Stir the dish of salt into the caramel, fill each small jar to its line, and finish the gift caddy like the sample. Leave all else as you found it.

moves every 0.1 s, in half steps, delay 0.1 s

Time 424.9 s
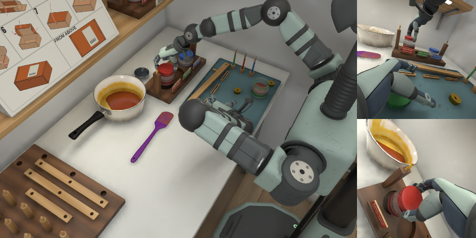C549 R496716506499600501402499522056t512506604i520576605m505574605r491536547e584637485 L554729477528540588595500470080t513507604i520414606m505414605r492466555e519665398

hold
hold
R501496497
hold
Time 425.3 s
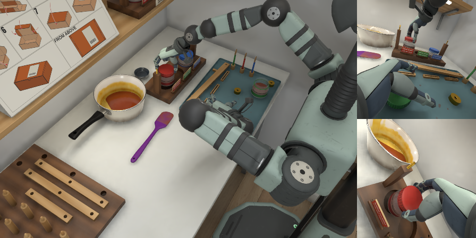C549 R496717506499600501402499522056t512506604i520576605m505574605r491536547e583637485 L554729477528540588595500470080t513507604i520414606m505414605r492466555e519665398

hold
hold
R503496496500498500500
hold
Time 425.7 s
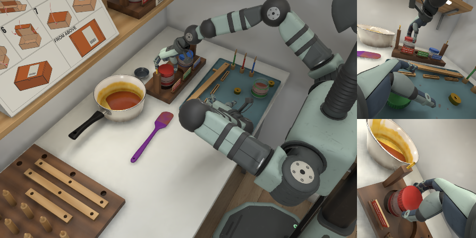C549 R496717506499600501402499522056t512506604i520576605m505574605r491536547e583637485 L554729477528540588595500470080t513507604i520414606m505414605r492466555e519665398

hold
hold
hold
hold
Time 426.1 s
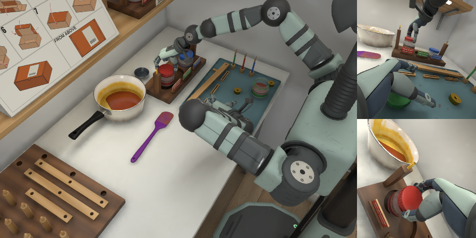C549 R496717506499600501402499521056t512506604i520576605m505574605r491536547e584637485 L554729477528540588595500470080t513507604i520414606m505414605r492466555e519665398

hold
hold
hold
hold
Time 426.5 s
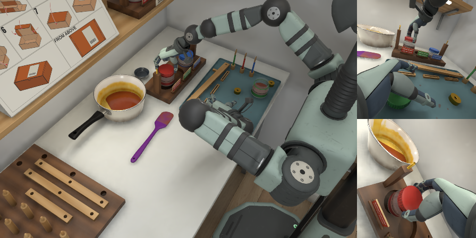C549 R496717506499600501402499521056t512506604i520576605m505574605r491536547e584637485 L554729477528540588595500470080t513507604i520414606m505414605r492466555e519665398

hold
hold
hold
hold
